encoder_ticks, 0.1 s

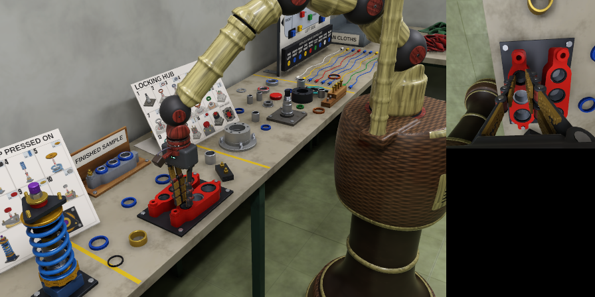R joints -70 46 20 68 0 45 146, 274 673 70, 0 0 -100, 97 25 0, 21. Torso joints 258. Base. Camera -621 1229 799, 69 -54 -48, -64 -77 -5
1250,2576,2281,2817,2047,2562,3708,21,258,0,0,2048

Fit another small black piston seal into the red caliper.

1250,2579,2282,2816,2047,2559,3709,21,258,0,0,2048
